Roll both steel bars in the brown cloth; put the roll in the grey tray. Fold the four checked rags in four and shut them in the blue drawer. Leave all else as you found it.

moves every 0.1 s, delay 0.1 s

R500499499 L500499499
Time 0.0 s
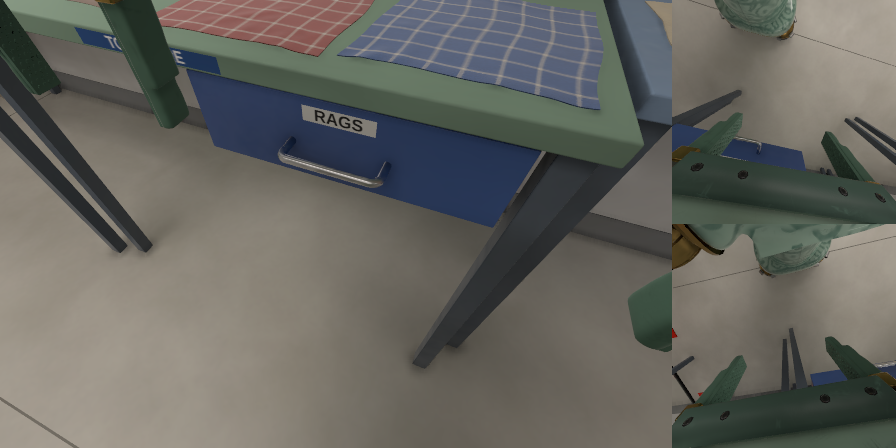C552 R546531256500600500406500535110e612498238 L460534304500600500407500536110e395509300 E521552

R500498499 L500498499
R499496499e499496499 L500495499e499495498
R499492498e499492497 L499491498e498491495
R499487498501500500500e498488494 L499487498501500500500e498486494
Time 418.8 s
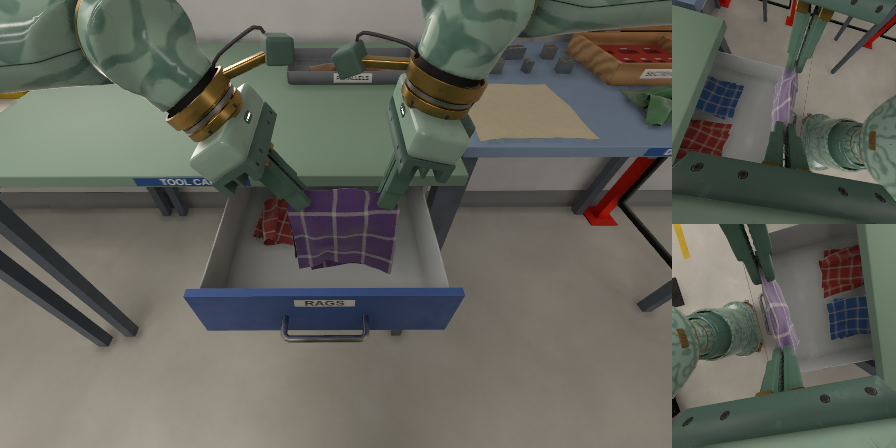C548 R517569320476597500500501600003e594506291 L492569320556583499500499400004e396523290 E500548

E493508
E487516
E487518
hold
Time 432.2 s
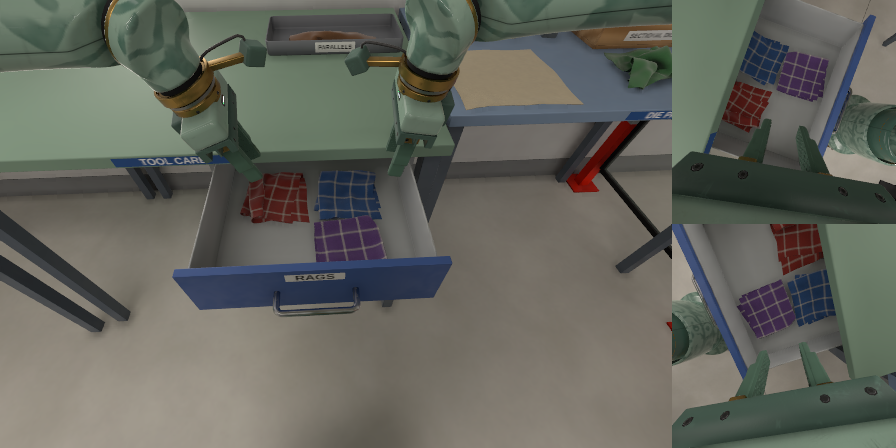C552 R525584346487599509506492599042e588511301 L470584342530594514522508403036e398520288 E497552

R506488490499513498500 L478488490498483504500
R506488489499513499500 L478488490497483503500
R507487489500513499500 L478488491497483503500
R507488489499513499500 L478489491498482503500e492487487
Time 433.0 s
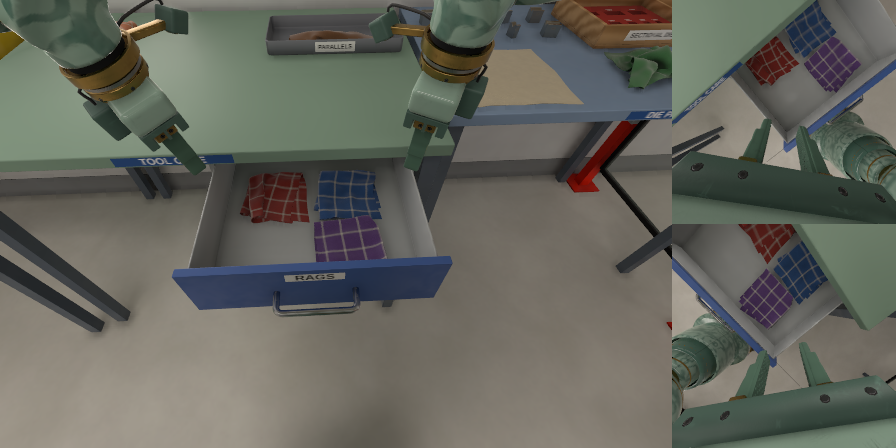C552 R530574338495599510543494590042e592503295 L451574334513597520568506426036e389511276 E497552

R507488489499513499500 L478488490497482503500
R507488489499513499500 L478488490497483503500
R506490490500511499500 L481490491498485503500
R504492493500508499500 L485492493499489503500
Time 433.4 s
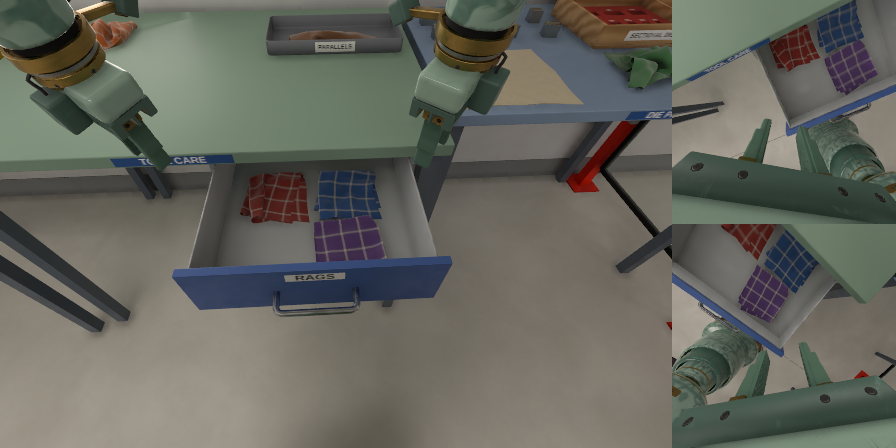C552 R533569333498600509560494580042e594500292 L441569330504598519584507446036e386508271 E497552

R502495496499505499500 L491495496499493502500
R501497498
R501499499500501500500
hold
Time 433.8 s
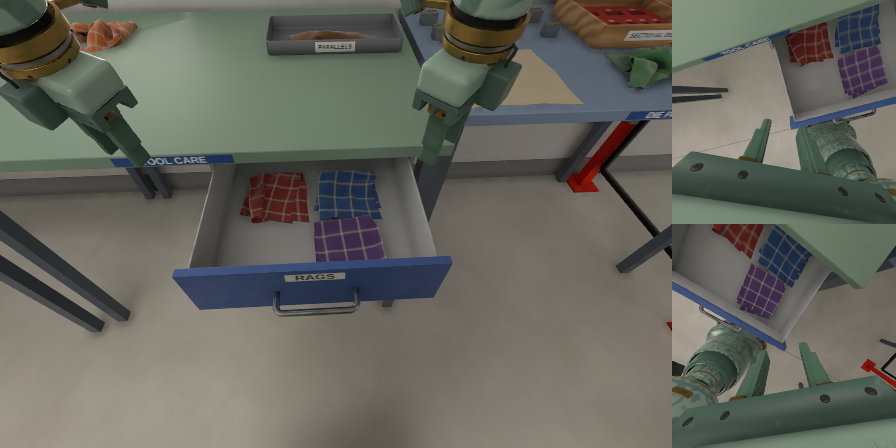C552 R535567331500600509566494575042e595498291 L437567328499598517590508456036e385507269 E497552

L500499499
hold
hold
B501503500
B503508500
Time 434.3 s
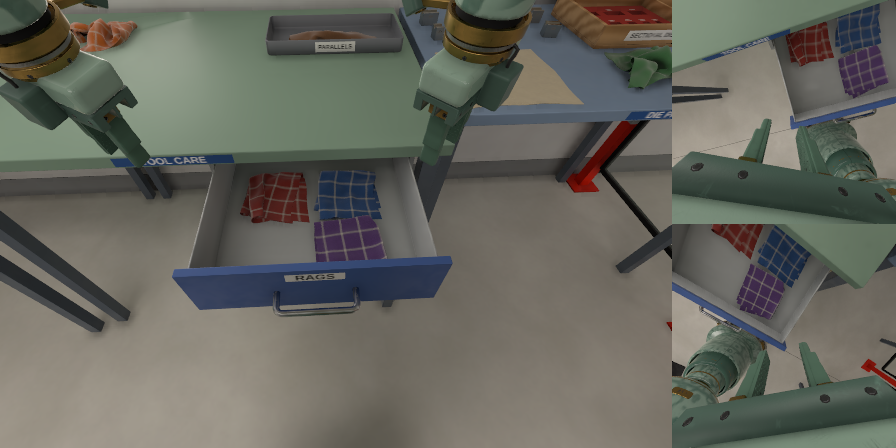C552 R535567331500600509567494574042e595498291 L437567328499598517589508456036e385506269 E497552

B506514500
B509520500
B512526500
B514532500
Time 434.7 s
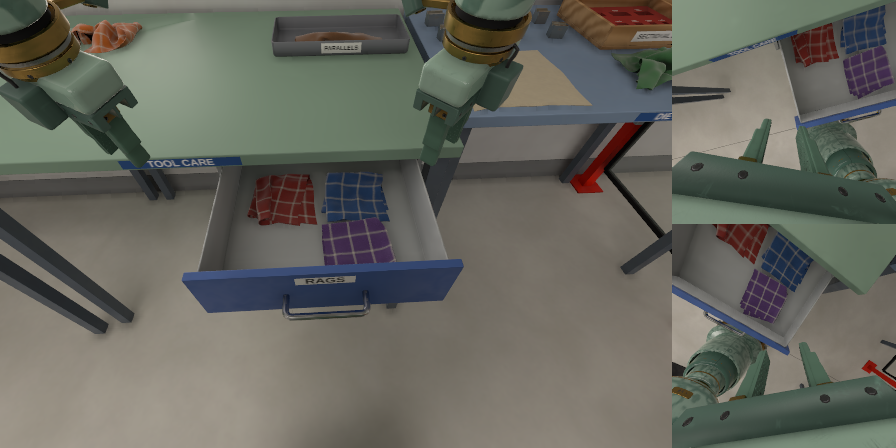C552 R535567331499600509567494574042e595498291 L437567328499598518589509456036e384506269 E497552

B516537500
B518542500
B519546499
B521549499
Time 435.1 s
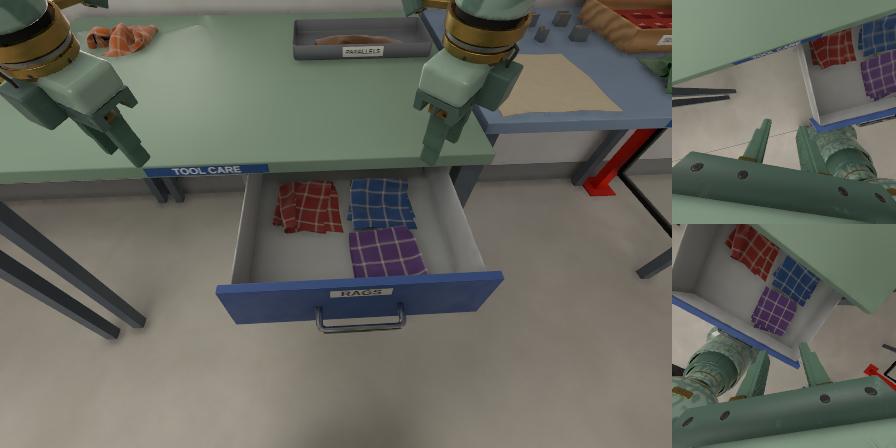C552 R535567331499600509567494574042e595498291 L437567328499598517589509456036e384506269 E497552

B523552500
B524555500
B524557500
B524558500
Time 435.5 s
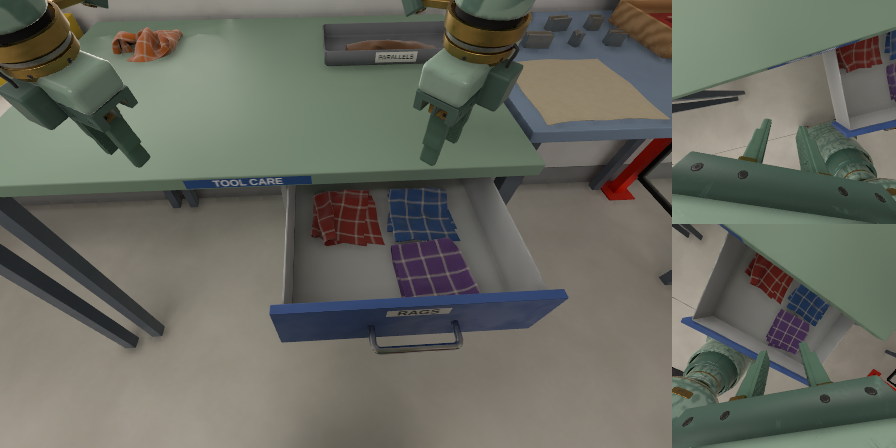C552 R535567331500600509567494574042e595498291 L437567328499598517589509456036e385506269 E497552

B525558500
B525558500
B524557500
B524555500
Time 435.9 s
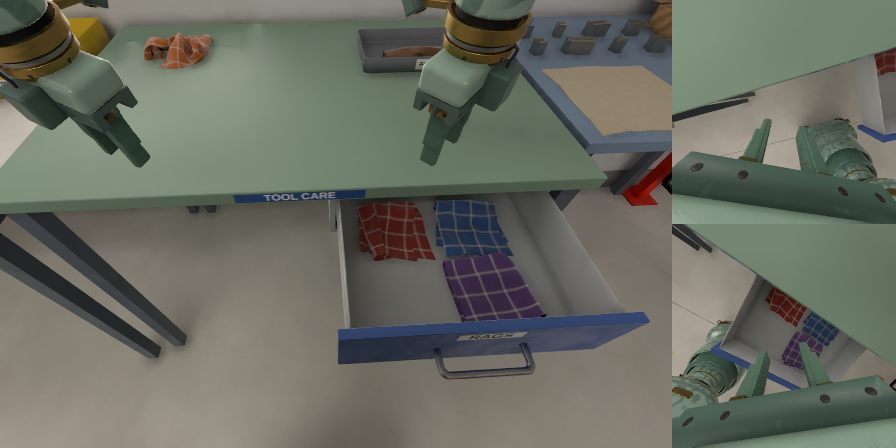C552 R535567331500600509567494574042e595498291 L437567328499598517589508456036e385506269 E497552

R500499499 B523553499
B522550499
B520546500
B518542500
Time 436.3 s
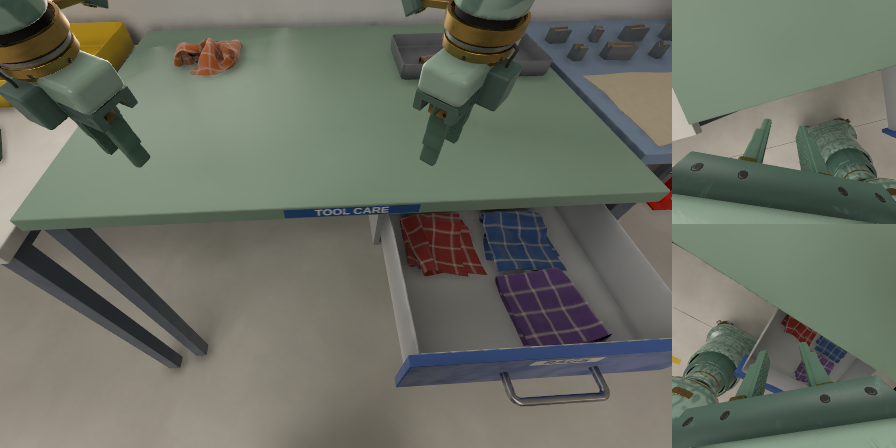C552 R535567331500600509567494574042e595498291 L437567328499598517589508456036e385506269 E497552

B516538500
B514533500
B512528500
B509522500
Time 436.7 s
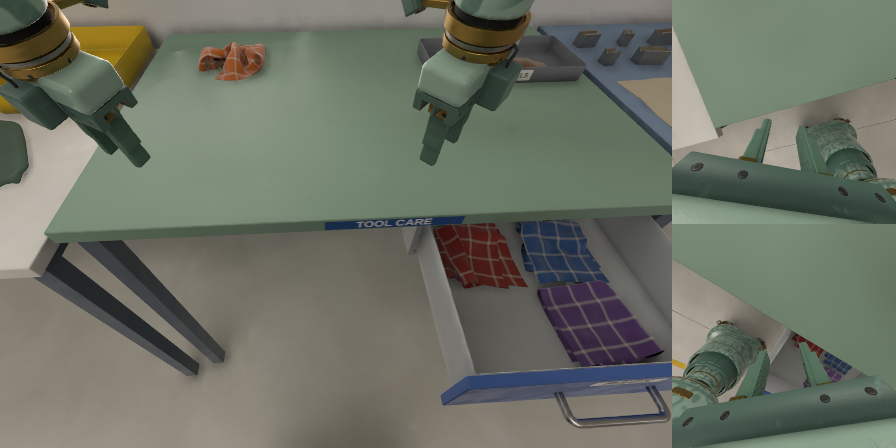C552 R535567331500600509567494574042e595498291 L437567328499598517589508456036e385506269 E497552

B507516500
B504510500
hold
B501501500
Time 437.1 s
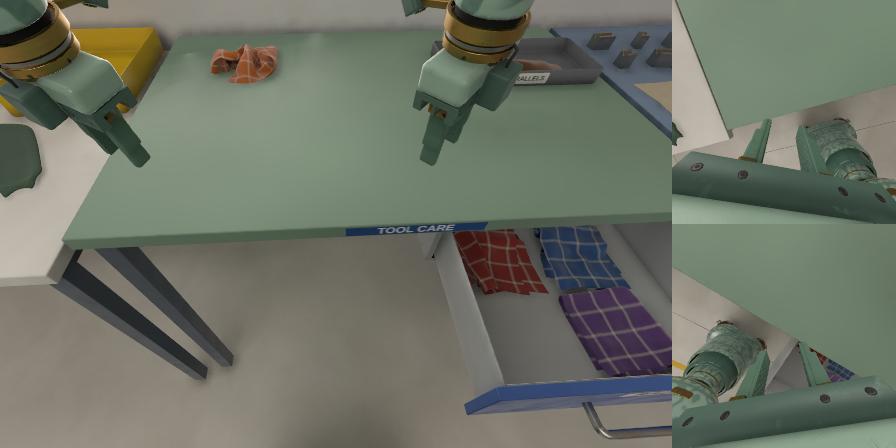C552 R535567331500600509567494574042e595498291 L437567328499598517589508456036e385506269 E497552

B503500500
B506500500
B508501500
B509501500
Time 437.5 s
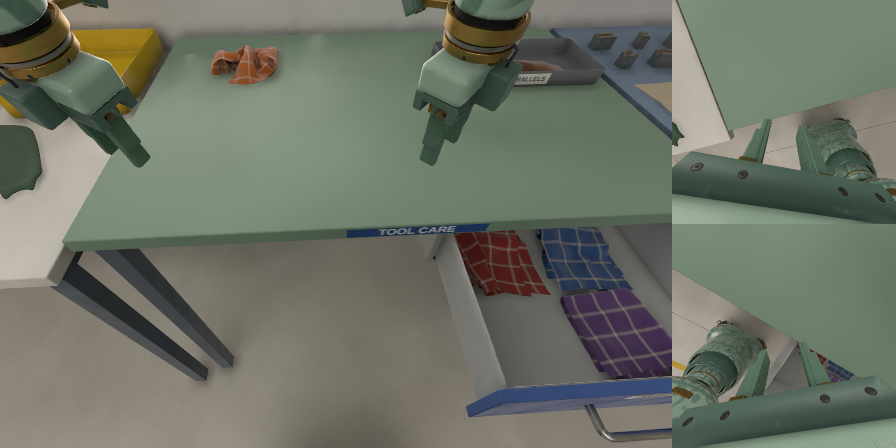C552 R535567332500600509567494574042e595498291 L437567328499598518589508456036e385506269 E497552

B511501500
B513502500
B515502500
B517502500
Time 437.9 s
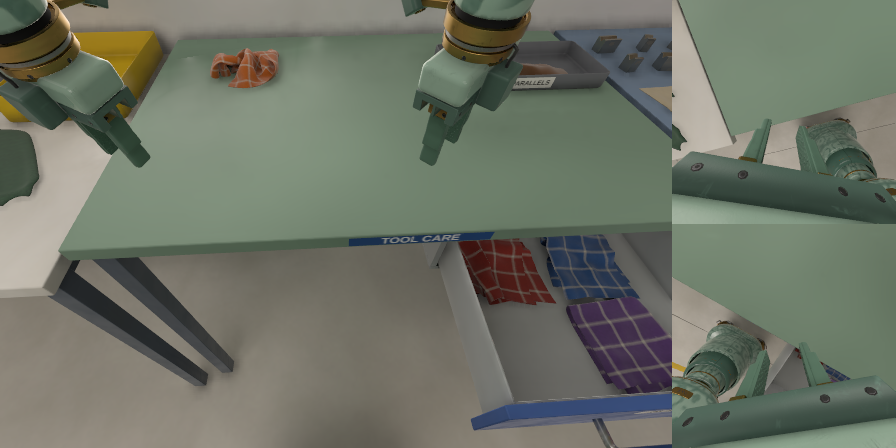C552 R535567332500600509567494574042e595498291 L437567328499598518589509456036e385506269 E497552

B519503501
B520503501
B521503500
B522503500
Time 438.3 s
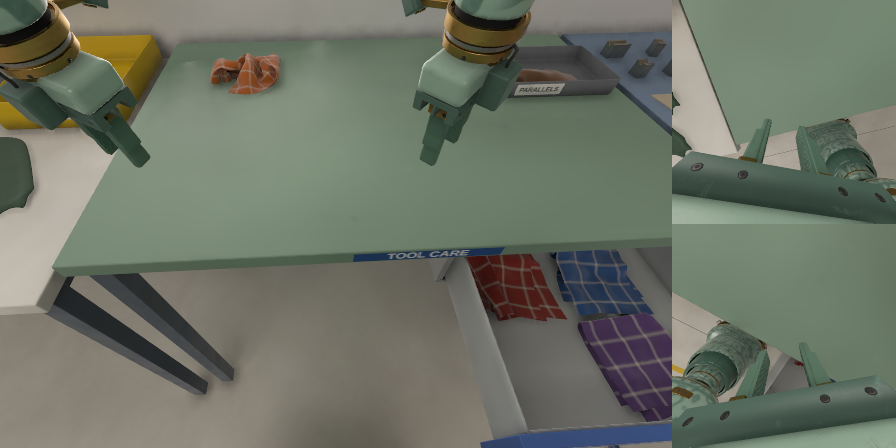C552 R535567331500600509567494574042e595498291 L437567328499598517589508456036e385506269 E497552

B523504500
B524504500
B525504500
B525504501
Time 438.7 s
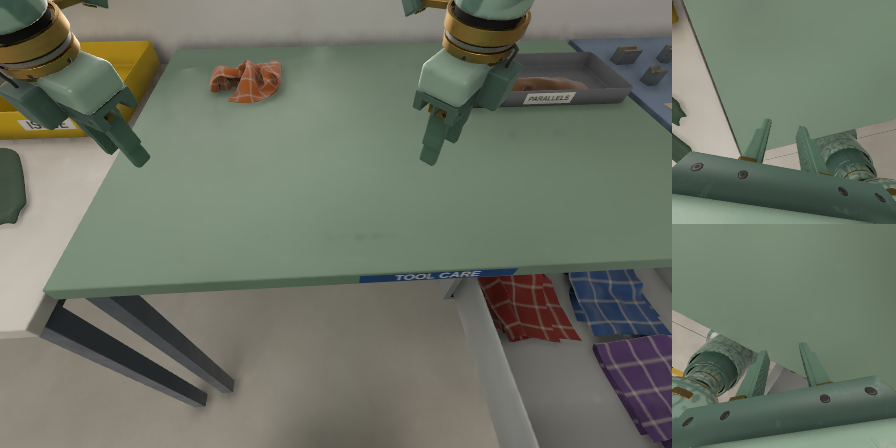C552 R535567331500600509567494574042e595498291 L437567328499598517589508456036e385506269 E497552

B525504500
B525503500
B525503500
B525504501
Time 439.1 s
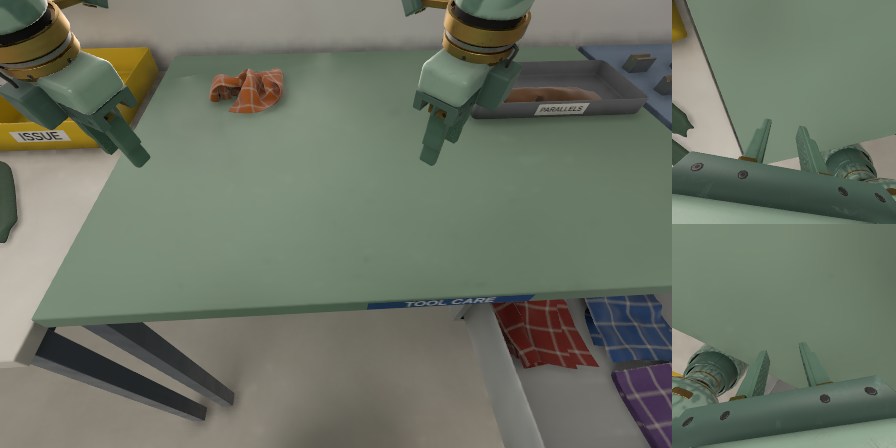C552 R535567331500600509567494574042e595498291 L437567328499598517589508456036e385506269 E497552

B525504501
B524504500
B523503500
B522503500
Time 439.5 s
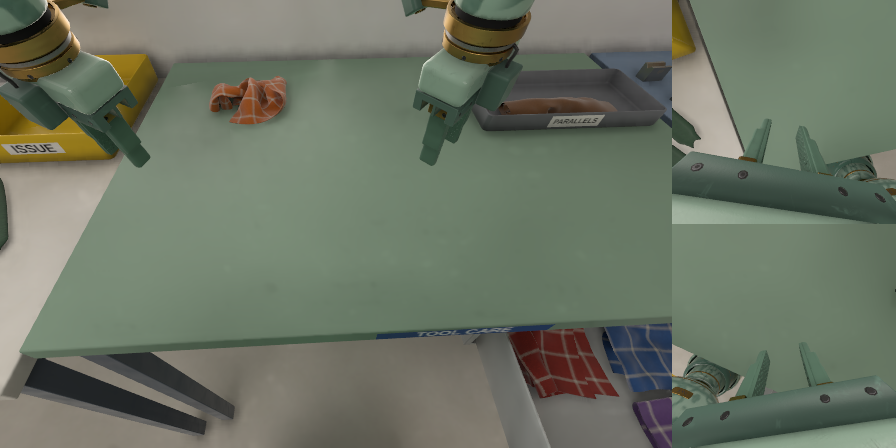C552 R535567331500600509567494574042e595498291 L437567328499598517589508456036e385506269 E497552

B521503500
B520503500
B518503500
B516503500
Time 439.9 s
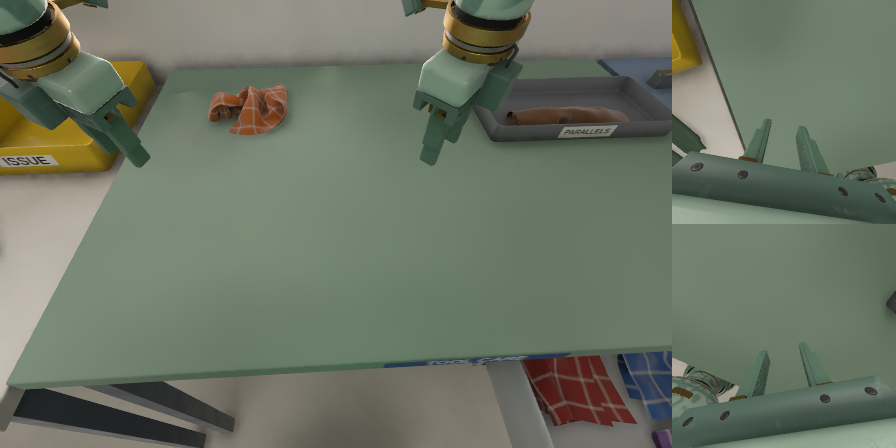C552 R535567331500600509567494574042e595498291 L437567328499598517589508456036e385506269 E497552

B515502501
B513502501
B511502500
B510501500
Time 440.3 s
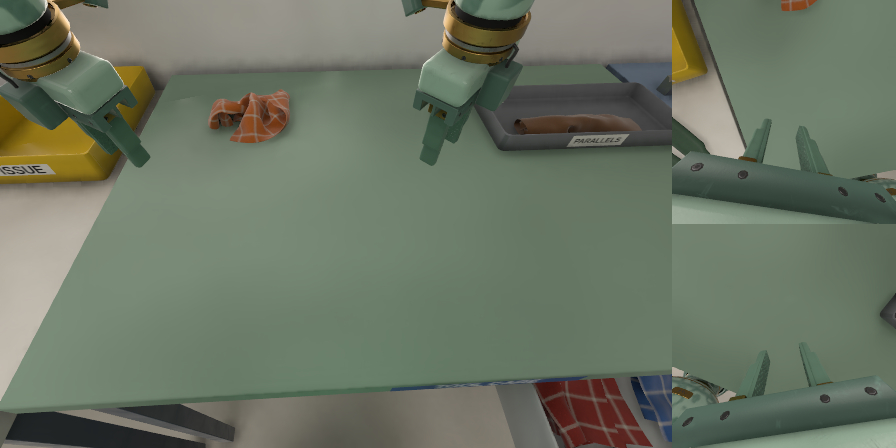C552 R535567331500600509567494574042e595498291 L437567328499598517589508456036e385506269 E497552

B508501500
B505501500
hold
hold
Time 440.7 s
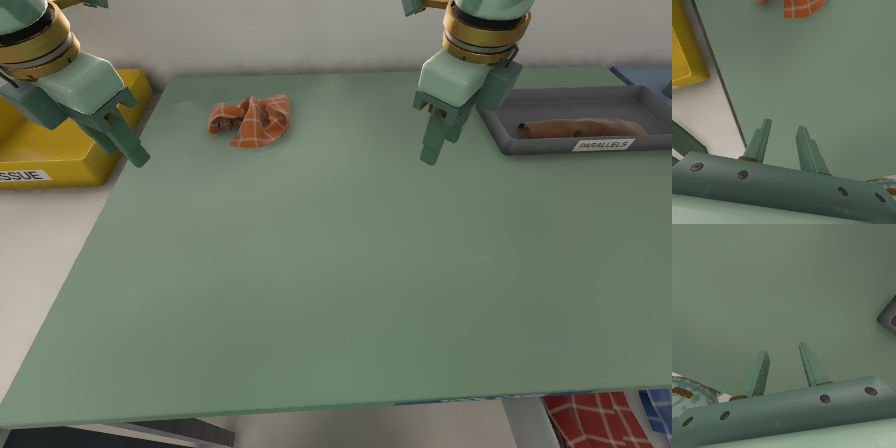C552 R535567331500600509567494574042e595498290 L437567328499598517589508456036e385506269 E497552

hold
hold
hold
E501496
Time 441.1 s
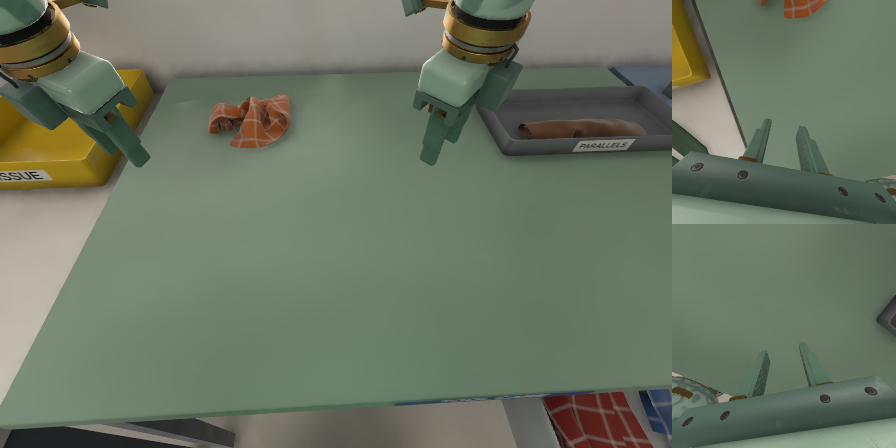C552 R535567331500600509567494574042e595498291 L437567328499598517589508456036e385506269 E497552

E506482
E512468
E513465
hold
